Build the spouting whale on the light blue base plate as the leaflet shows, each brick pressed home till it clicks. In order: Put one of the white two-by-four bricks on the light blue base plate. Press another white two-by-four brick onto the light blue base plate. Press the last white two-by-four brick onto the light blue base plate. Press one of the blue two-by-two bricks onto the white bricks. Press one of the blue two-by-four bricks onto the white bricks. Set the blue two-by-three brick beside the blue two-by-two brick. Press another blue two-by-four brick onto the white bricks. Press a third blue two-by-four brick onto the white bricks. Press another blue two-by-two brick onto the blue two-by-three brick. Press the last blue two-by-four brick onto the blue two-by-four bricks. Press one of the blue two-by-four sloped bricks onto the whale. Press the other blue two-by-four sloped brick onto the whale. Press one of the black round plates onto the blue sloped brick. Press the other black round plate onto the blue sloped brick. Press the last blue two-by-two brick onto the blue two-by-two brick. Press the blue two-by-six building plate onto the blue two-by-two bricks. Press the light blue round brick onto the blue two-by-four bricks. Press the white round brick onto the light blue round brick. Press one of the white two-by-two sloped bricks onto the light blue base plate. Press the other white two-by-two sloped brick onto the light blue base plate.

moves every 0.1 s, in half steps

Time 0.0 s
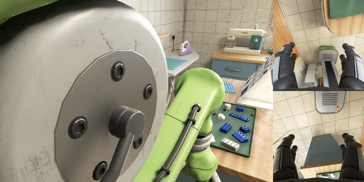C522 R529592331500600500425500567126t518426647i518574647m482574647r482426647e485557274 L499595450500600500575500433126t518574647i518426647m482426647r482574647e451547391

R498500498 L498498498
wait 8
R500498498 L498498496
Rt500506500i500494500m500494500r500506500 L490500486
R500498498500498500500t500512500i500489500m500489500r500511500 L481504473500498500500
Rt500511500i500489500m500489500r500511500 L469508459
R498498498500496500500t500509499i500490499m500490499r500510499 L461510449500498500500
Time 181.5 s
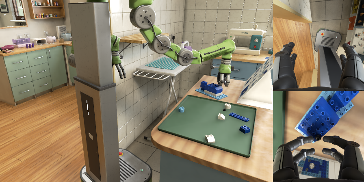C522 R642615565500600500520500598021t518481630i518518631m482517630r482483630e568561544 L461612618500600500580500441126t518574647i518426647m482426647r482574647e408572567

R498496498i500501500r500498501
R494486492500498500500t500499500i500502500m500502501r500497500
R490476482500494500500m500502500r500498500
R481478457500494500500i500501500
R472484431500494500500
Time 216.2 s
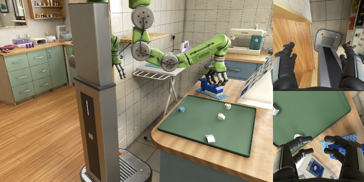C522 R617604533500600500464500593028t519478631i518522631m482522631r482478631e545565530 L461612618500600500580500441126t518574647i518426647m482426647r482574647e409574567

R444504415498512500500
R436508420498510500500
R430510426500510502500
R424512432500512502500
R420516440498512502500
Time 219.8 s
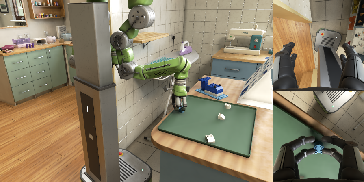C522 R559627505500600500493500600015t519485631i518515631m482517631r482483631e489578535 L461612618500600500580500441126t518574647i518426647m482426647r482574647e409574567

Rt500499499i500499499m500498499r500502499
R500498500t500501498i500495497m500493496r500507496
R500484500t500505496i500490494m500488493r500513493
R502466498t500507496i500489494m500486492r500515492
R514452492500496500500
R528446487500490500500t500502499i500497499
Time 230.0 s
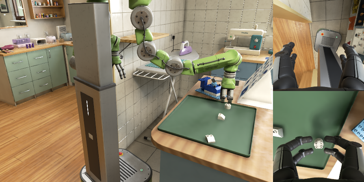C522 R628621516500600500529500596028t519478630i518522631m482522631r482478631e552570523 L461612618500600500580500441126t518574647i518426647m482426647r482574647e409576568

R498522502
R498516502
R496510500
R498506500t500504500i500497500m500497500r500503500
R498504500t500506500i500495500m500495500r500505500
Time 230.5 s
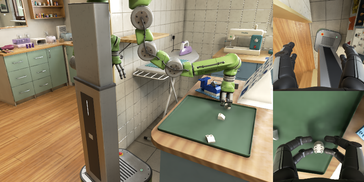C522 R628626516500600500528500596026t519479630i518522631m482521631r482478631e551571523 L461612618500600500580500441126t518574647i518426647m482426647r482574647e409576568

Ri500495500m500495500r500505500
Rt500503500i500495500m500495500r500505500
Rt500502500i500495500m500496500r500505500
Rt500502500m500497500
Rt500498500i500499499m500498499r500502499
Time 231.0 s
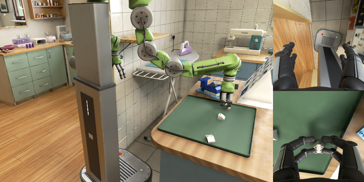C522 R628626516500600500528500596013t519485630i518514631m482516631r482484632e551571523 L461612618500600500580500441126t518574647i518426647m482426647r482574647e409576568

R498498500t500501498i500495497m500493496r500507496
R498484502t500505496i500491494m500488493r500512493
R498464504500496500500t500507495i500488493m500484491r500515491
R497450520500482498500t500505497i500492496
R495444540500468500500t500502499i500497499
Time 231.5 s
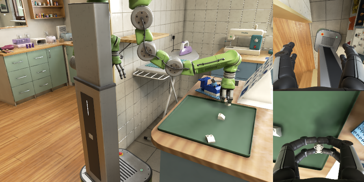C522 R628620518500600500522500597000t519490626i518504624m482516631r482484631e551570524 L461612618500600500580500441126t518574647i518426647m482426647r482574647e409576568

R494442562500462500500t500499501i500501501m500487493r500513493
R494446578500460500500t500496504i500510506m500497499r500504499
R494452586500458502500t500497504m500496499
R494458592500458502500i500507504r500505499
R494464594500460500500m500495498e505470534 Le500502500
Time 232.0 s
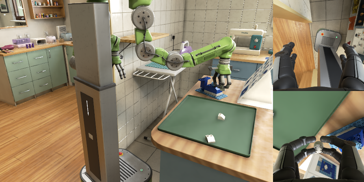C522 R626606539500600499484501599009t519487630i518512630m482516632r482484632e552563532 L461612618500600500580500441126t518574647i518426647m482426647r482574647e409576568

R494470594502460500500m500494498r500506498
R494478590502460500500
R494488584500460500500m500493497r500507496
R494500566500466500500
R495508544502472500500m500492497
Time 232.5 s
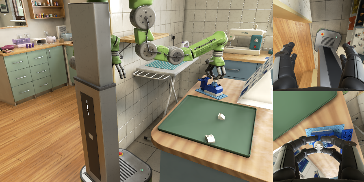C522 R625602561500600499452501588010t519487630i518513630m482516632r482484632e554558541 L461612618500600500580500441126t518574647i518426647m482426647r482574647e409576568

R497506522502484500500m500492496r500508496
R498500506m500491496
Rr500509495
Rm500490495
Rr500510494
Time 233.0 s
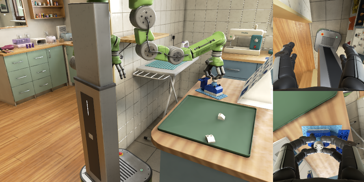C522 R625603565500600500444500583010t519487630i518513630m482516632r482484632e554558542 L461612618500600500580500441126t518574647i518426647m482426647r482574647e409576568

R498500500m500489494
R498504500m500488494r500511494
R498506498
R498508498m500487493r500512493
R498506500
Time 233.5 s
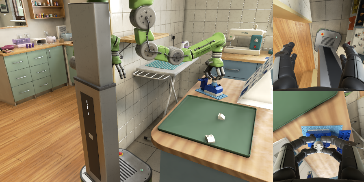C522 R625605565500600500444500583010t519487630i518513630m482516632r482484632e554559542 L461612618500600500580500441126t518574647i518426647m482426647r482574647e409576568

R498502500m500486492
R498500500r500513492
Rm500486491
R496500498m500485491r500514492
R498502498
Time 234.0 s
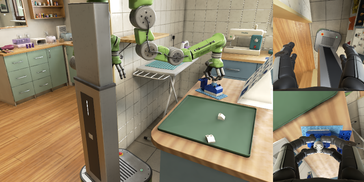C522 R625606565500600500444500583010t519487630i518513630m482516632r482484632e553560542 L461612618500600500580500441126t518574647i518426647m482426647r482574647e409576568

R500500498r500515491
R500500500m500484490
Rr500516490
R496502500m500483490
Rr500517490
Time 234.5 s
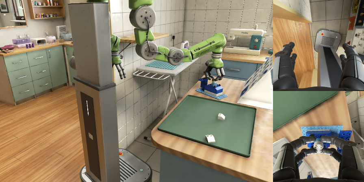C522 R625606565500600500444500583010t519487630i518513630m482516632r482484632e554560542 L461612618500600500580500441126t518574647i518426647m482426647r482574647e409576568

R496508500m500482489
R496514498r500518489
R496520498
R496526498m500481489r500519489
R496528498
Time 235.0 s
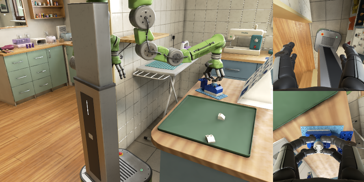C522 R625607565501600500444501583010t519487630i518513630m482516630r482483630e553561541 L461612618500600500580500441126t518574647i518426647m482426647r482574647e409576568

R494534498r500520489
R494534496m500480490r500521490
R494532496t500495500i500505500m500484491r500518491
R496514498t500490500i500510500m500490493r500512493
R498498498t500486500i500515500m500497495r500505495
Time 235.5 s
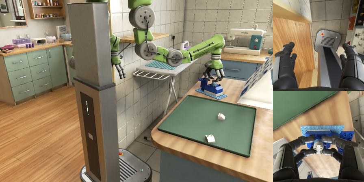C522 R625607565502600500444501583019t519482631i518517630m482517629r482483629e553562541 L460612618500600500580500441126t518574647i518426647m482426647r482574647e409576568

R498494500t500488501i500513500m500500496r500501496
Rm500502497r500498497
Rm500504500r500495500
R496492500m500506502r500493502
Rt500497500i500503501m500512505r500488505
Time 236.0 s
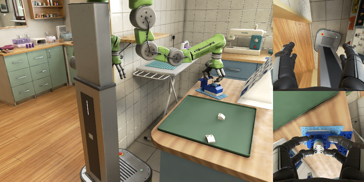C522 R625607565500600500444500583044t519470632i518530630m482521627r482479627e553560542 L461612618500600500580500441126t518574647i518426647m482426647r482574647e409576568

Rt500496502i500504503m500513507r500487507
Rr500490505
hold
hold
hold
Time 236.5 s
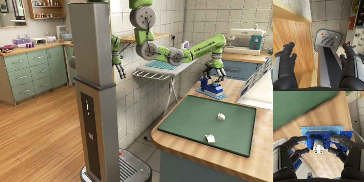C522 R625607565500600500444500583052t519466634i518534633m482534634r482466633e554560542 L461612618500600500580500441126t518574647i518426647m482426647r482574647e409576568

R498488500
R498478500
R498472498
R496472498
R498482500
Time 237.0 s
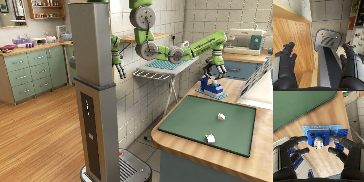C522 R625601565500600500444500583052t519466634i518534633m482534634r482466633e554558542 L461612618500600500580500441126t518574647i518426647m482426647r482574647e409576568

R498492500
hold
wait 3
Rt500498502i500502502m500502502r500498502
Rt500491507i500510508m500511508r500489508
Rt500475513i500525513m500525513r500475513
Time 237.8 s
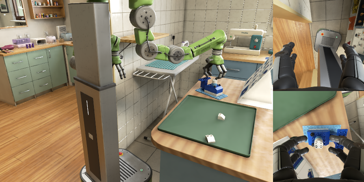C522 R625601565500600500444500583059t519463637i518538637m482538637r482462637e554557542 L461612618500600500580500441126t518574647i518426647m482426647r482574647e409576568

Rt500467511i500531511m500531511r500469511
Rt500476506i500526505m500526505r500474505
Rt500485499i500515500m500515500r500485500
hold
Rt500497499
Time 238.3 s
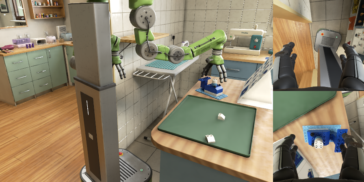C522 R625601565500600500444500583126t519427647i518573647m482573647r482427647e554557542 L461612618500600500580500441126t518574647i518426647m482426647r482574647e409576568

hold
R496496494500496500500t500511500i500494500m500495500r500506500
R492490482500486500500t500513500i500489500m500489500r500512500
R485486464500480500500t500511500i500488500m500489500r500512500
R477488441500480500500t500507500i500489500m500490500r500511500
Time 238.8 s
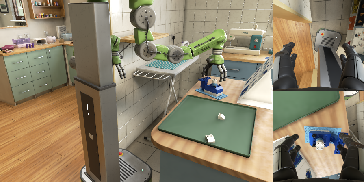C522 R624600562500600500438500579111t519438647i518565647m482565647r482436647e552557540 L461612618500600500580500441126t518574647i518426647m482426647r482574647e409576568

R472492423500480500500t500505500i500489500m500489500r500511500
R468498409500478500500t500505500i500489500m500489500r500511500
R466500403500478500500t500505500i500489500m500490500r500511500
R467502401498480500500t500506500i500489500m500489500r500512500
R467504401498480502500t500507500i500489500m500489500r500512500
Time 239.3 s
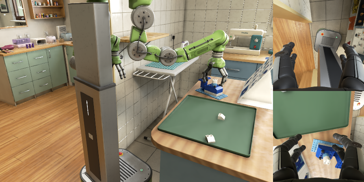C522 R616599536501600500423500563083t519448647i518546647m482548647r482454647e542557530 L461612618500600500580500441126t518574647i518426647m482426647r482574647e409576568

R464506403498478502500t500508500i500488500m500489500r500512500
R464508403498478500500t500509500i500488500m500489500r500512500
R466508403500480500500t500509500i500494500m500489500r500505500
R467508401498480500500t500509500i500495500m500495500r500505500
R466510403498480500500t500511500i500496500m500495500r500503500
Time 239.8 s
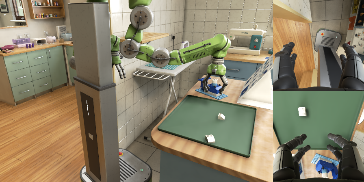C522 R607601509501600501411500546056t519461647i518533647m482532647r482468647e533557523 L461612618500600500580500441126t518574647i518426647m482426647r482574647e409576568

R466512403498480502500t500504499i500492498m500492498r500508498
R466512403498478502500t500515497i500475493m500475493r500524493
R466512403498478500500t500504500i500500501m500501500r500499500
R466514403498480500500i500507502m500507502r500493502
R466516405498480500500
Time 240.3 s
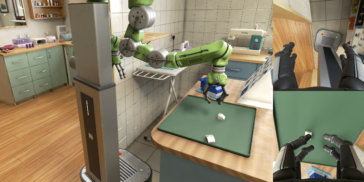C522 R597605482500600500404500528036t519472646i518524646m482524646r482475646e530557516 L461612618500600500580500441126t518574647i518426647m482426647r482574647e409576568

R466516405498478500500
R466516405498478500500t500499500m500502500
R466518405498480500500
R466522405498480500500
R468524405498480500500
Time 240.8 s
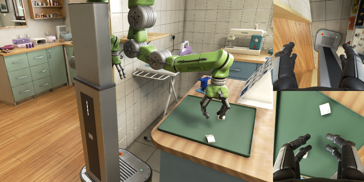C522 R588610456500600501400500508042t519471647i518529647m482529647r482471647e531556507 L461612618500600500580500441126t518574647i518426647m482426647r482574647e409576568

R470526411498480500500
R470528417498478500500
R476528431498480500500
R483524450498484500500
R491516472498488500500
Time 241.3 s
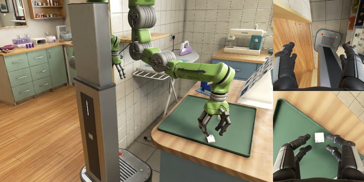C522 R581618435500600501401500489042t519471647i518529647m482529647r482471647e534556495 L461612618500600500580500441126t518574647i518426647m482426647r482574647e409576568

R496506490
hold
hold
hold
hold
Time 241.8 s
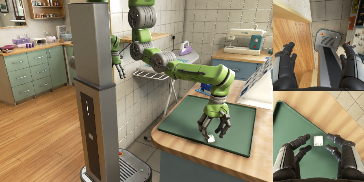C522 R581619433500600500401500487042t519471647i518529647m482529647r482471647e534556494 L461612618500600500580500441126t518574647i518426647m482426647r482574647e409576568

hold
R500500504
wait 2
R500498502
hold
R500500502
R500512500
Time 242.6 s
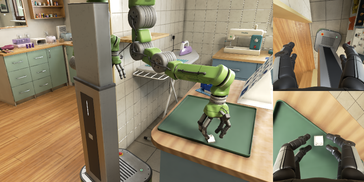C522 R581619433500600500401500487042t519471647i518529647m482529647r482471647e534556494 L461612618500600500580500441126t518574647i518426647m482426647r482574647e409576568

R500522498
R498522500
R498514500
R498510502
R500506502t500503500i500497500m500497500r500503500
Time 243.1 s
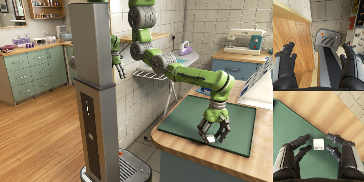C522 R581624433500600500401500487042t519471647i518529647m482529647r482471647e534558494 L461612618500600500580500441126t518574647i518426647m482426647r482574647e409576568

R500504502t500505500i500495500m500495500r500505500
R498502502t500505500i500495500m500495500r500505500
Rt500505500i500499500m500495500r500505500
Rt500501500i500498500m500498500r500502500
Rt500505498i500490497m500492497r500508497
